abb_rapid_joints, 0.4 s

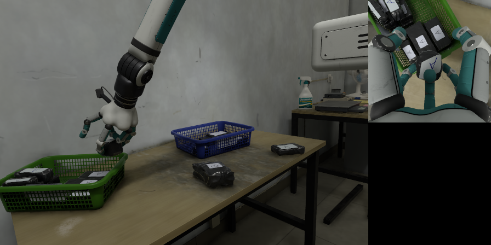R joints -37 57 89 100 -12 61, 660 385 170, 54 15 -83, -48 -75 -45, 76, tips 0 -81 146, 76 -25 146, 22 28 149, 13 -17 93, -35 -13 149. Torso joints 813. Camera -12 642 356, 76 -62 -20, -64 -76 -7
MoveAbsJ [-36.6,56.6,88.9,100.0,-11.6,61.2], vmax, fine, tool0;
g_MoveTo 76.1;
Set_thumb [0.0,-81.2,146.3];
Set_index [75.6,-24.7,146.5];
Set_middle [22.5,28.1,148.7];
Set_ring [12.6,-16.8,93.1];
Set_little [-34.7,-13.3,148.9];
Set_torso [813.1];

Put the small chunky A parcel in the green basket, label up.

MoveAbsJ [-35.2,61.7,81.4,104.5,-11.4,55.1], vmax, fine, tool0;
g_MoveTo 61.2;
Set_thumb [0.0,-80.6,146.6];
Set_index [76.1,-25.0,146.4];
Set_middle [13.7,20.3,145.0];
Set_ring [12.7,-16.8,93.5];
Set_little [-24.2,-8.1,145.9];
